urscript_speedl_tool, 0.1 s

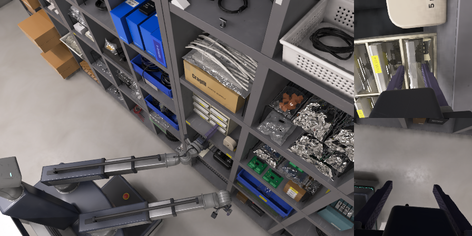R 100 1524 289, 0 100 0, 72 0 -70, 80. L 89 1286 663, 72 0 70, 0 100 0, 34. Camera 2165, -8 86 50, 100 10 0

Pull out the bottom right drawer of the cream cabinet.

speedl(in_tool([0.000, 0.000, 0.000, 0.00, 0.00, 0.00]), a=5) # right
rq_move(0) # right
speedl(in_tool([0.000, 0.000, 0.000, 0.00, 0.00, 0.00]), a=5) # left
rq_move(230) # left
